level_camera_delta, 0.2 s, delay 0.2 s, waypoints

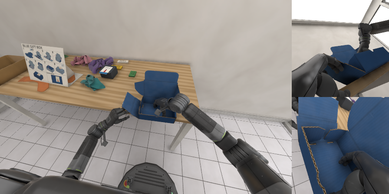R 85 542 360, 0 100 1, -47 -1 88, 79, tips 15 1 125, 23 93 126, 6 96 125, -10 41 65, -22 39 59. L -118 542 341, 82 28 50, -25 96 -13, 50, tips 15 -14 124, 23 -78 125, 6 -80 125, -10 -40 66, -21 -39 60. Base. Head 10 45. Camera 1359, -1 74 67, 100 1 0

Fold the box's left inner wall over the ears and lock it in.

R502516496499500500501t500500500i500500500m500498501r500500499l500500500 L505464510487535530502t500500500i500496500m500500500r500500500l500501500 B500500500 E499500
